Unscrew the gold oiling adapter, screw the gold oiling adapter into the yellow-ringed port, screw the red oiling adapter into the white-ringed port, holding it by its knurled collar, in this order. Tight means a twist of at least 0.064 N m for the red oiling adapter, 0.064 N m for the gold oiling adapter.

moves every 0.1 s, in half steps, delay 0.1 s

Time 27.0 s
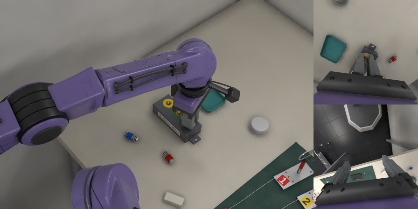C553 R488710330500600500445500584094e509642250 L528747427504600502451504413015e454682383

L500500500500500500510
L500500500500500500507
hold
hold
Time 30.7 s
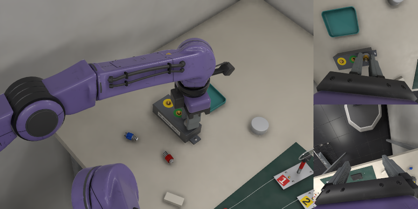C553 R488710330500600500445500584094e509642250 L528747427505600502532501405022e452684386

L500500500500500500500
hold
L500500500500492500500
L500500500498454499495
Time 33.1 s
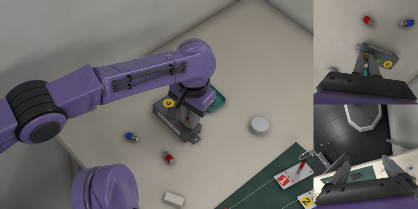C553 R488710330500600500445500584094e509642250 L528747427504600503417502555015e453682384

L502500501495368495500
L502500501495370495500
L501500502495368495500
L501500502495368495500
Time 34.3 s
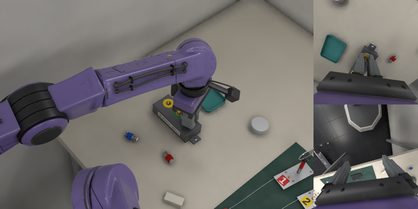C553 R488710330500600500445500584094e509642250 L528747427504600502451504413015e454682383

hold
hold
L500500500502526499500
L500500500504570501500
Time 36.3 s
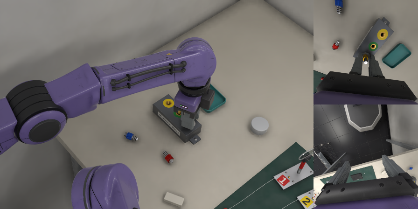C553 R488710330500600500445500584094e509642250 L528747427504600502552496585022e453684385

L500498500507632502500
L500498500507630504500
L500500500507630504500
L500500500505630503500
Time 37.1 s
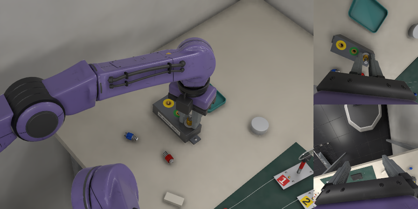C553 R488710330500600500445500584094e509642250 L528747427504600502579498439022e452683386

L500500500505606503500
L500500500502562501500
hold
hold
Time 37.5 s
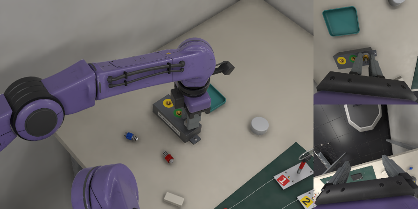C553 R488710330500600500445500584094e509642250 L528747427505600502533501406022e452684387

hold
L500498500500500500489
hold
hold
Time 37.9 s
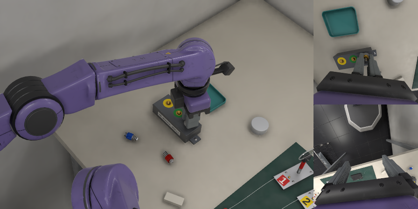C553 R488710330500600500445500584094e509642250 L528747427505600502532501405015e451683387

hold
L500500500500492500495
L500500500499452498500
L500500500498410499500
L500500500495380497500
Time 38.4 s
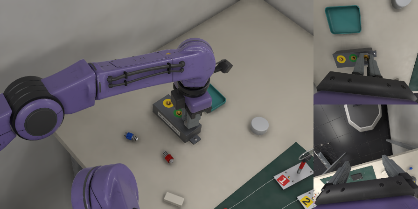C553 R488710330500600500445500584094e509642250 L528747427505600503548500412015e452683387

L500500500493372496500
L500500500493368496500
L500500500493368496500
L500500500493368496500
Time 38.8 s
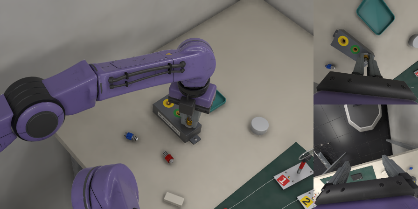C553 R488710330500600500445500584094e509642250 L528747427504600503597497474015e452683386

L500500500495370495500
L502500499495370495500
L502500499495368495504
L502500499495368495500
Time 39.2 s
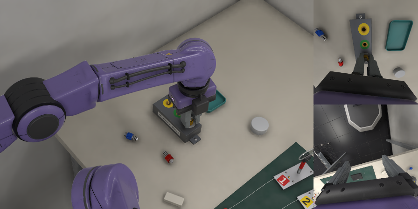C553 R488710330500600500445500584094e509642250 L528747427504600503584495554015e452683385

L502500499495368495500
L502500499493370496500
L502498499493370496500
L502500499495368495500
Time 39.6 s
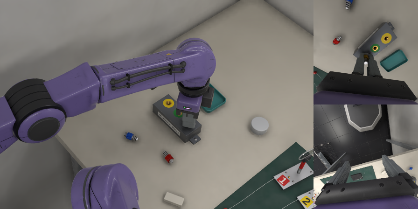C553 R488710330500600500445500584094e509642250 L528747427505600502516497599015e453683385

L500500500495368497500
L500500500495368497500
L500500500493370496500
L500500500493370496500
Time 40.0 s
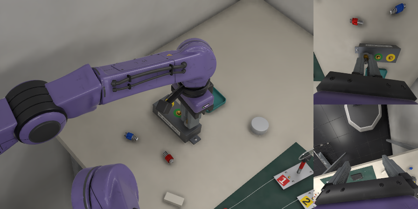C553 R488710330500600500445500584094e509642250 L528747427504600503437500578015e453683384

L502498499493368496500
L502498499495368495500
L502498499495368495500
L502500501494368493500
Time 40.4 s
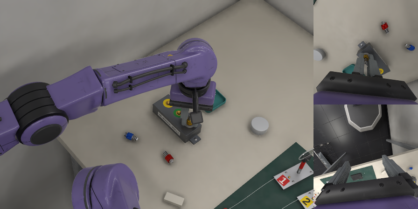C553 R488710330500600500445500584094e509642250 L528747427504600503400503506015e453683383

L501500502494370493500
L501500502495370495500
L501500502495376495500
L500500500497414497500
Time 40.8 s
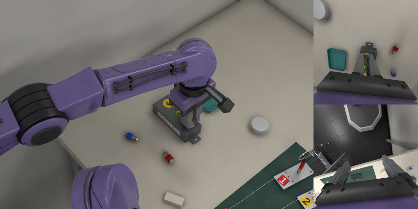C553 R488710330500600500445500584094e509642250 L528747427504600502428505430015e454683383

L500500500499458498500
hold
hold
hold
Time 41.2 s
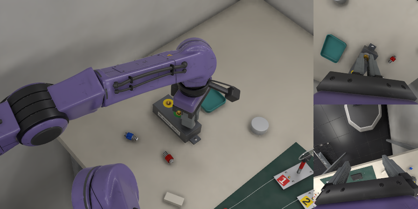C553 R488710330500600500445500584094e509642250 L528747427504600502451504413015e454683383

L500500500500500500510
L500500500500500500507
hold
hold
L500498500502526499500
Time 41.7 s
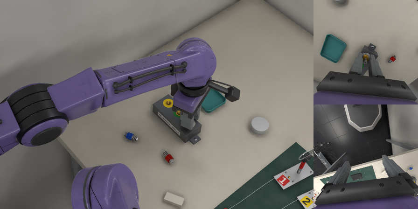C553 R488710330500600500445500584094e509642250 L528747427504600502451504413022e454683383

L500498500504570501500
L500498500505608503500
L500500500505626505500
L501500502505630505500
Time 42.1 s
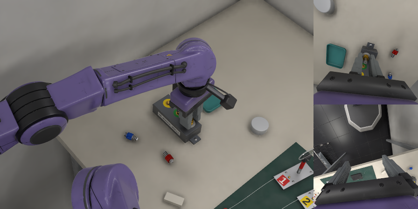C553 R488710330500600500445500584094e509642250 L528746427505600503423505436022e453682383

L500500500505632503500
L500500500507632502500
L499500498507632502500
L499500498507632504500
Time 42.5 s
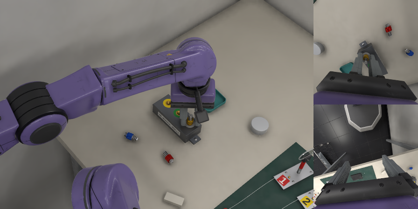C553 R488710330500600500445500584094e509642250 L528746427505600502401504514022e453683384

L500498500505630505500
L501500502505630505500
L498500501505630503500
L498500501505632503500
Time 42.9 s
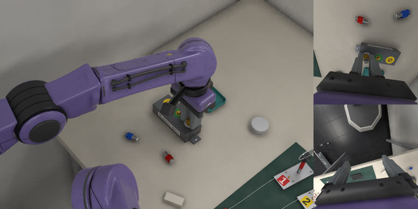C553 R488710330500600500445500584094e509642250 L528746427504600503444500583022e453684385

L500498500507632502500
L500500500507632504500
L500500500507630504500
L500500500507630504500
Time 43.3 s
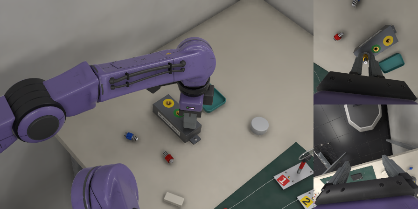C553 R488710330500600500445500584094e509642250 L528746427505600502524496597022e452683385

L500500500505632503500
L499500498505632503500
L500500500505632503500
L500500500507630502500
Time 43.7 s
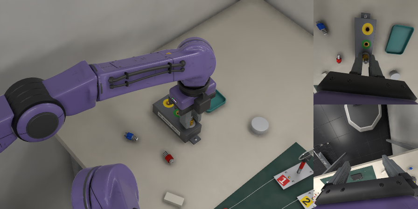C553 R488710330500600500445500584094e509642250 L528746427505600502588495547022e452684386

L500500500507630504500
L500500500507630502500
L500500500507632502500
L500500500505632503500
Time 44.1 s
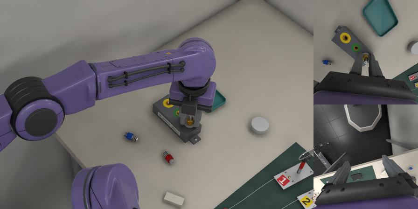C553 R488710330500600500445500584094e509642250 L528746427504600503594497467022e452683387

L500498500507632504500e503502497
L500500500505606503500
L502498499502562501500
hold
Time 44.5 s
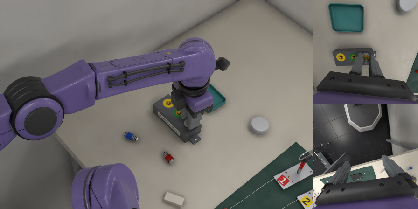C553 R488710330500600500445500584094e509642250 L528746427504600503542501409022e452683387

hold
hold
hold
L500500500500500500489
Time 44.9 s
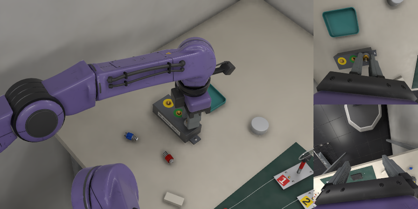C553 R488710330500600500445500584094e509642250 L528746427504600502532501405022e452685387

hold
hold
hold
L498500501500474500500
L498500501498430499495
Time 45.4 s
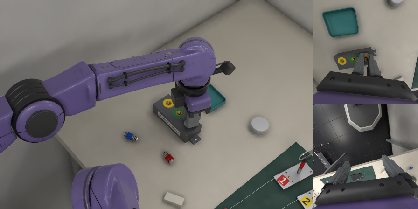C553 R488710330500600500445500584094e509642250 L528746427504600502532501405015e452685387

L500500500495392497500
L500500500495374495500
L499500498495370495500
L499500498493368496500
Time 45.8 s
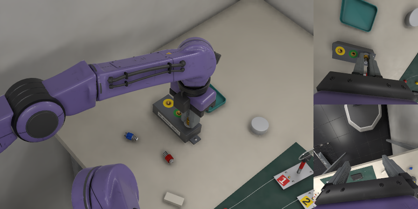C553 R488710330500600500445500584094e509642250 L528746427504600503578498437015e452684386

L499500498493368496500
L499500498493370496500
L501500498493370496500
L501500498493370496500
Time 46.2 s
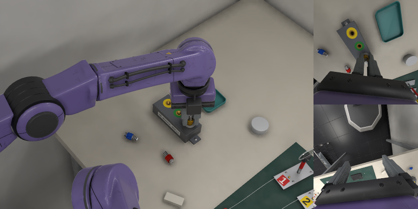C553 R488710330500600500445500584094e509642250 L528746427504600503599495516015e452683386

L502500499495368495500
L502500499495368495500
L502500499495368495500
L502500499493370496500
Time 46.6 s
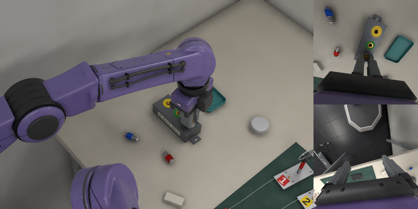C553 R488710330500600500445500584094e509642250 L528746427504600503554495584015e452683385

L502500499495370495500
L502500499495368495500
L502500501495368497500
L502500501493368496500
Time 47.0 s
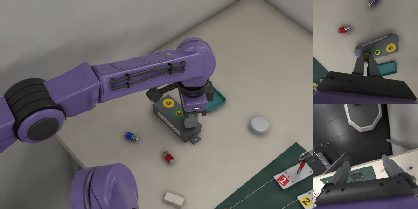C553 R488710330500600500445500584094e509642250 L528746427505600503475498597015e453682384

L502500501493370496500
L502500501495368495500
L502500501495368495500
L502500501495368495500
